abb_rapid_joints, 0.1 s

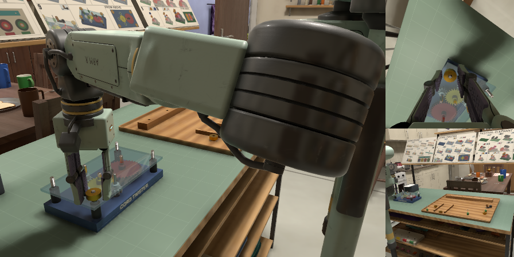R joints -107 109 77 127 67 88 -141, 509 227 81, 1 0 -100, 87 49 0, 34. Torso joints 600. Base. Camera 127 559 384, 44 -82 -36, -88 -47 0
MoveAbsJ [-106.7,109.2,77.1,127.1,67.1,87.8,-141.5], vmax, fine, tool0;
g_MoveTo 33.6;
Set_torso [599.9];
Set_base [0.0,0.0,0.0];

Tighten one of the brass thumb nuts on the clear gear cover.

MoveAbsJ [-107.5,112.6,78.3,127.2,65.3,84.9,-162.2], vmax, fine, tool0;
